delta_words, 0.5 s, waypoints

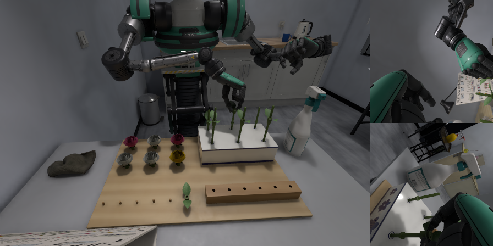R 180 311 574, 3 90 -44, 100 -5 -4, 2, tips 16 34 124, 17 58 125, 7 45 63, -10 43 56, -22 42 51. L 339 163 574, -44 45 -78, 83 53 -17, 10, tips 15 -29 124, 15 -65 125, 6 -43 74, -10 -40 66, -22 -39 59. Base. Camera 1272, -1 54 84, 100 3 0

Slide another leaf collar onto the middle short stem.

R down 36 away 1 tipaway 0 open 4t500497500i500503500m500500500r500500500l500500500 L right 0 close 1t500500500i500500500m500500500r500500500l501500499 B500500500
